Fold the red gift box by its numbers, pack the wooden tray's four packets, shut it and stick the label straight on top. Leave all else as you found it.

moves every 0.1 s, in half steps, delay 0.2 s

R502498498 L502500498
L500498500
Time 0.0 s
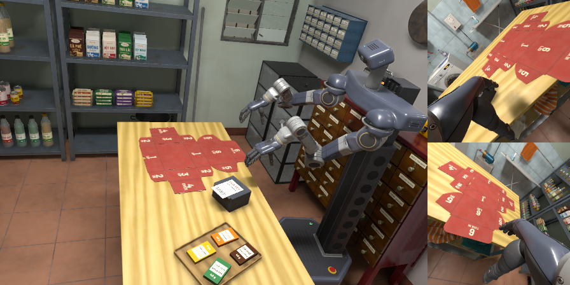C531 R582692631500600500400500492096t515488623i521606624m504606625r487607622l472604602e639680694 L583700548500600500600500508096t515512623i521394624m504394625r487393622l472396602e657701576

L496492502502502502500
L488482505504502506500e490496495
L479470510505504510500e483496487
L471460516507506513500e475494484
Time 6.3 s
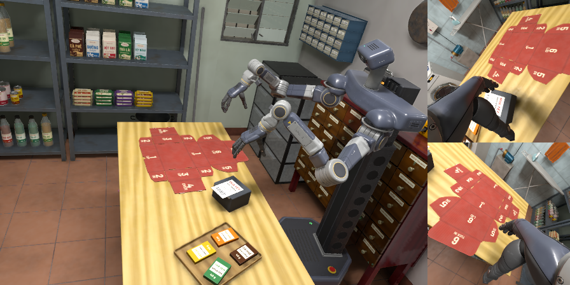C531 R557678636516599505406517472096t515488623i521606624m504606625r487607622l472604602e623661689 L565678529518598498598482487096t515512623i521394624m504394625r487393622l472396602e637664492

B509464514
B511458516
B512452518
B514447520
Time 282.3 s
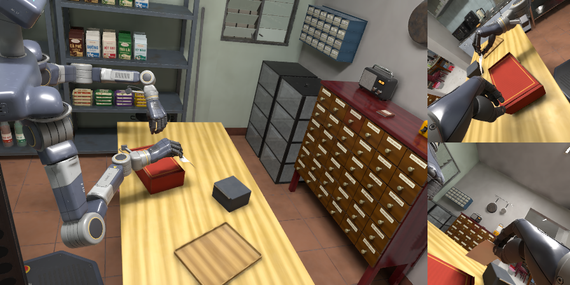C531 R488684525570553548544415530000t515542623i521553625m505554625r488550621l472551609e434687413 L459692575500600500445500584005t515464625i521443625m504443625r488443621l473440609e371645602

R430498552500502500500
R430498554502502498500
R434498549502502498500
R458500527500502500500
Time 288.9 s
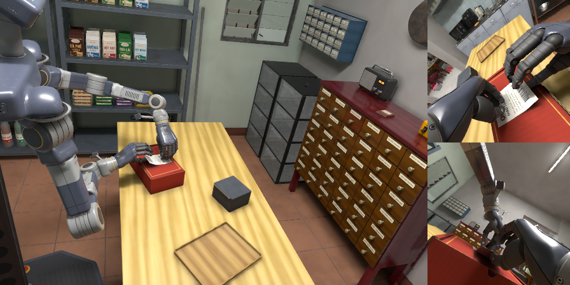C531 R458700536576541550534409522029t514525625i521569625m504569625r488570622l472571609e430693429 L475706546500600500445500584003t514462624i521444625m504443625r488443621l473440609e390651591

R485498485491486513500 Lt500502500
R480494477487488519500e524482468
R482490473484496523500 Li501498500
R486486473484508523500
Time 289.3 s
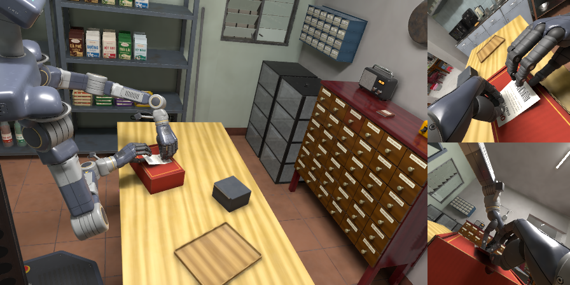C531 R456699534570548553538412529029t515525625i521569625m504569625r488570622l472571609e435691426 L475706546500600500445500584004t514462624i520444626m504443625r488443621l473440609e390651591

R490484475486516521500
R496480470486520521500 L490496495t501501500e494492506
R505476460486518523500e484506501 L479480490t501502501
R514470445486514525500e511492491 L468480480t501501501
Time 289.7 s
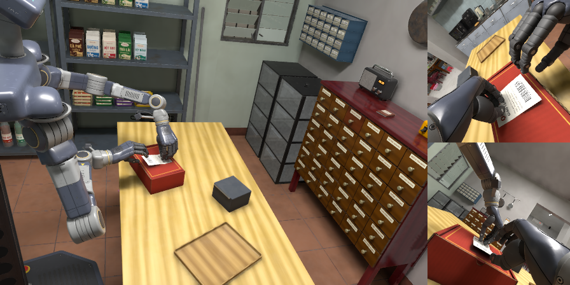C531 R453697527564565542555424535029t515525625i521569625m504569625r488570622l472571609e433691422 L475706546500600500445500584005t514463624i521443625m504443625r488443621l473440609e390651591

R521462434486510525500e520484478 L460496473t500499500i500501500
R525460428486508525500 L468512478
R525462430486508525500 L485524491
R516476453489506517500 L496518498i500501500
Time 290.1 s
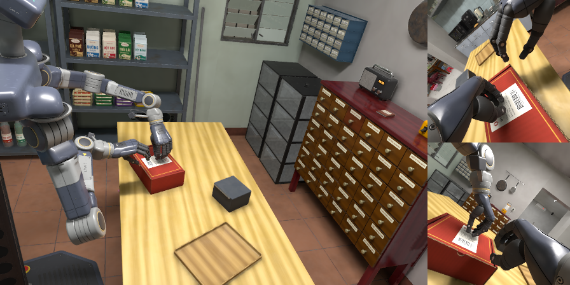C531 R456691515553580528572440536029t515525625i521569625m504569625r488570622l472571609e434690420 L468704542500600500445500584006t515464625i521442626m504443625r488443621l473440609e386650594

R505490482
L492494497
R498502502500500500500 L483478491
R498500500 L475480482
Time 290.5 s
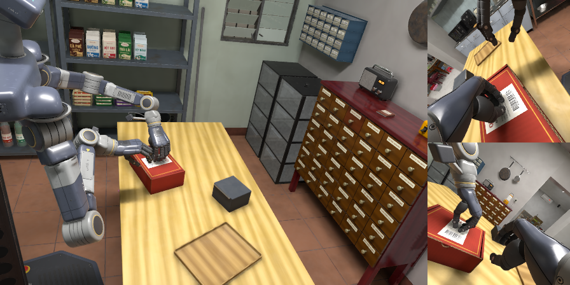C531 R459686506545587521578450537029t515525625i521569625m504569625r488570622l472571609e433688416 L467706541500600500445500584005t515463624i521443626m504443625r488443621l473440609e384652594

L464496475
L470514480e484506505
L485524493
L496518498
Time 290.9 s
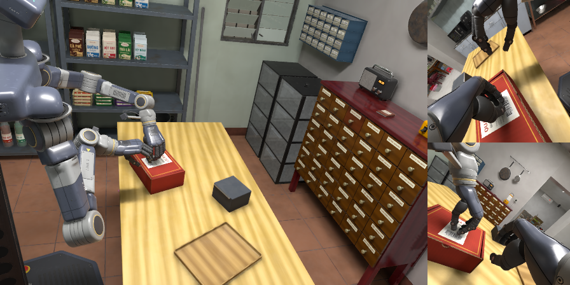C531 R459687506545587521578450537029t515525625i521569625m504569625r488570622l472571609e433689416 L461704537500600500445500584005t515463624i521443626m504443625r488443621l473440609e381652596

hold
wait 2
L498490500
L496468502
L489452513
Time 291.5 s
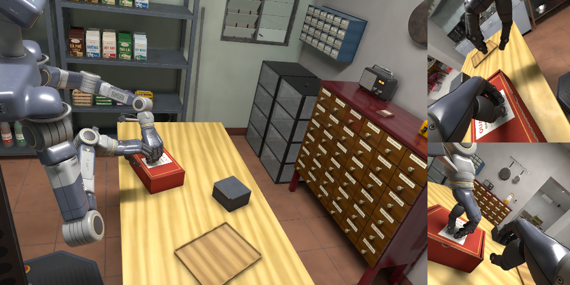C531 R459687506545587521578450537029t515525625i521569625m504569625r488570622l472571609e433689416 L460706537500600500445500584005t515463624i521444626m504443625r488443621l473440609e380653596

L478450524
L481466519e483482513
L490488507
L498498500
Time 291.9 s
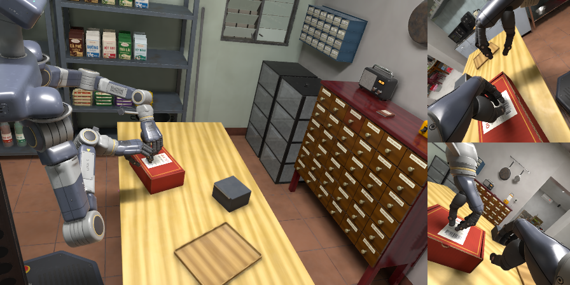C531 R459687506545587521578450537029t515525625i521569625m504569625r488570622l472571609e433689416 L458698540500600500445500584005t515463624i521443626m504443625r488443621l473440609e378649598

hold
hold
hold
hold
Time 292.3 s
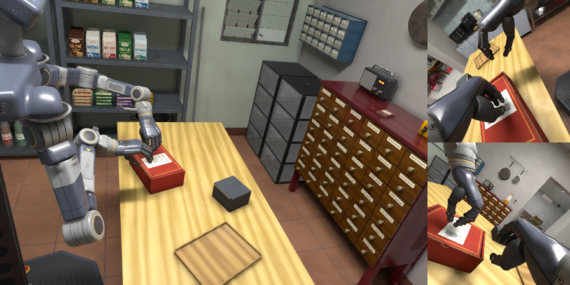C531 R459687506545587521578450537029t515525625i521569625m504569625r488570622l472571609e433688416 L457697541500600500445500584005t515463624i521443626m504443625r488443621l473440609e377648599

R496500498
hold
hold
L472486526498490496500t500503500i500497500m500498500r500497500l500498500
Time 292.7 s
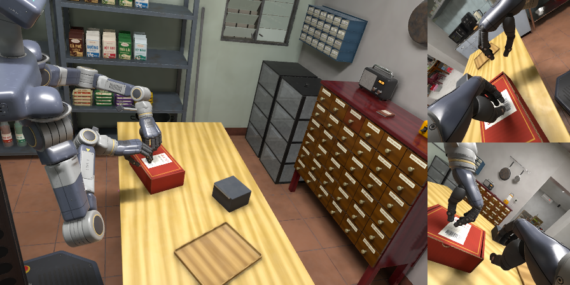C531 R459687506545587521578450537029t515525625i521569625m504569625r488570622l472571609e433688416 L457697541500600500445500584005t515463624i521443626m504443625r488443621l473440609e377648599

L446472552496482494500t500511500i500489500m500489500r500491500l500493500
R496498500 L433466563493480492500t500515500i500485500m500487500r500486500l499487500e395502522
L433468563492480495500m500488500r500488500l500489500e395500514
L437470561492480495500l500492500e398502504
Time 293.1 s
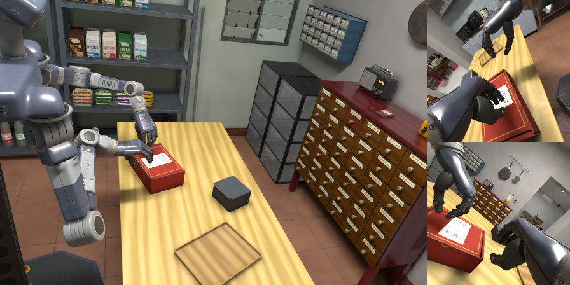C531 R459687506545587521578450537029t515525625i521569625m504569625r488570622l472571609e433688416 L450693548503600498438503579017t515469624i521437626m504437625r488437621l473436609e367649602

L439470561494480494500
L438468559494480494500
L442470555494482496500
L462482533496488498500
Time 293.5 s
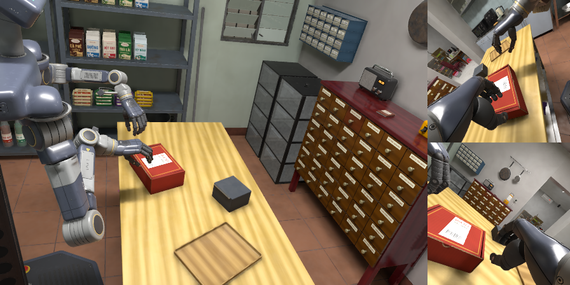C531 R459687506545587521578450537029t515525625i521569625m504569625r488570622l472571609e433688416 L436686562509599493427511567035t515478624i521428626m504428625r488428621l473426610e343650603

L487494511500496500500
hold
hold
hold
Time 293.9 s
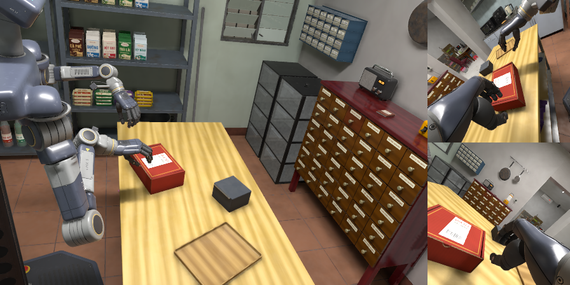C531 R459687506545587521578450537029t515525625i521569625m504569625r488570622l472571609e433688416 L430683568511599491423514562035t515478624i521428626m504428625r488428621l473426610e331651600

hold
hold
hold
hold
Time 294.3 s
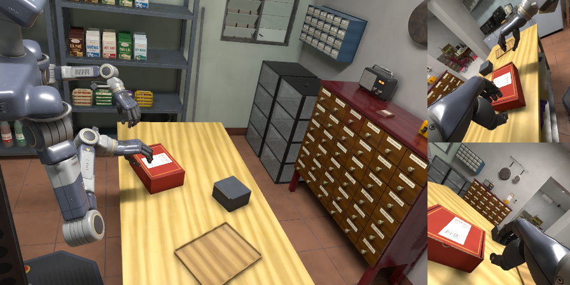C531 R459687506545587521578450537029t515525625i521569625m504569625r488570622l472571609e433688416 L430683568511599492423514562035t515478624i521428626m504428625r488428621l473426610e331651600

hold
hold
hold
hold
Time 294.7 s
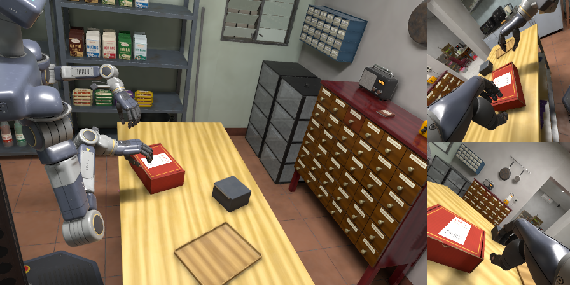C531 R459687506545587521578450537029t515525625i521569625m504569625r488570622l472571609e433688416 L430683568511599492423514562035t515478624i521428626m504428625r488428621l473426610e331651600

hold
hold
hold
hold
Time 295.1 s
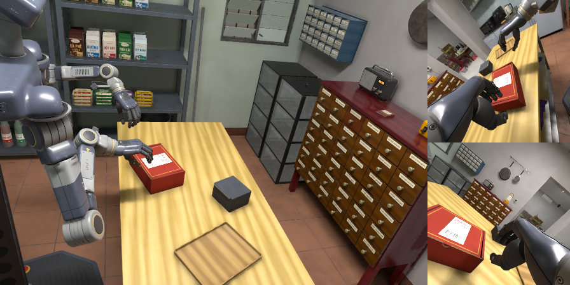C531 R459687506545587521578450537029t515525625i521569625m504569625r488570622l472571609e433688416 L430683568511599492423514562035t515478624i521428626m504428625r488428621l473426610e331651600

done
